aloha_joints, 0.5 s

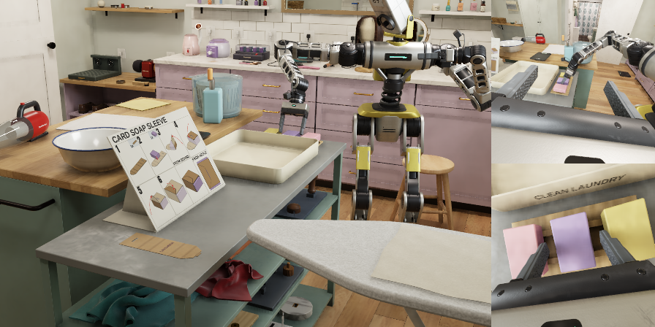R joints 56 97 -80 119 57 -48 -126, 382 -461 53, 45 -14 -88, -30 -95 0, 84. L joints 53 25 -18 99 -61 79 -47, 418 45 385, -18 -98 -7, -97 19 -16, 110. Torso joints 386. Base. Camera 2781 -371 702, -94 -11 -32, -12 99 0
[0.926, 0.436, -0.320, 1.729, -1.059, 1.379, -0.828, 1.00, 0.986, 1.690, -1.405, 2.068, 1.002, -0.842, -2.194, 0.76, 0.386, 0.000, 0.000, 0.000]

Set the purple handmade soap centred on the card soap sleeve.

[0.926, 0.436, -0.320, 1.728, -1.058, 1.379, -0.829, 1.00, 0.962, 1.663, -1.426, 2.045, 0.955, -0.810, -2.160, 0.76, 0.386, 0.000, 0.000, 0.000]
